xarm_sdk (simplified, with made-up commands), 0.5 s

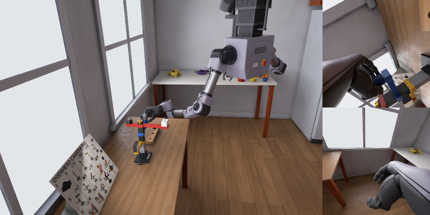R 460 -352 299, -8 46 -88, 99 17 0, 48, tips 15 16 124, 23 78 126, 5 79 125, -11 40 66, -27 38 59. L 306 648 217, -60 78 -18, -80 -60 5, 28, tips 15 -26 124, 22 -69 125, 5 -69 126, -12 -43 56, -28 -40 51. Base. Camera -947 1322 897, 78 -50 -38, -56 -83 -5
right.set_servo_cartesian([459.8, -352.3, 298.7, -179.9, -28.1, 99.7])
right.set_gripper_position(423)
right.move_thumb(15.0, 15.6, 124.4)
right.move_index(23.3, 78.1, 125.7)
right.move_middle(5.0, 78.6, 125.2)
right.move_ring(-11.3, 40.2, 66.2)
right.move_little(-27.0, 37.5, 59.4)
left.set_servo_cartesian([305.8, 648.3, 217.4, 164.8, 79.4, -68.2])
left.set_gripper_position(251)
left.move_thumb(14.5, -25.8, 124.2)
left.move_index(22.5, -69.3, 125.5)
left.move_middle(5.0, -69.1, 125.5)
left.move_ring(-11.8, -42.9, 55.8)
left.move_little(-27.6, -39.7, 51.2)
base.move(0.0, 0.0, 0.0)

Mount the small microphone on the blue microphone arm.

right.set_servo_cartesian([459.4, -352.3, 298.6, -179.9, -28.0, 99.7])
right.set_gripper_position(424)
right.move_thumb(15.1, 15.5, 124.4)
right.move_index(23.8, 78.1, 125.7)
right.move_ring(-11.4, 40.3, 65.6)
right.move_little(-27.4, 37.9, 59.0)
left.set_servo_cartesian([304.7, 648.4, 216.7, 164.6, 79.4, -68.3])
left.set_gripper_position(324)
left.move_thumb(14.5, -21.8, 123.9)
left.move_index(22.5, -73.8, 125.6)
left.move_middle(5.0, -72.9, 125.3)
left.move_ring(-11.7, -42.4, 57.3)
left.move_little(-27.5, -39.2, 52.1)
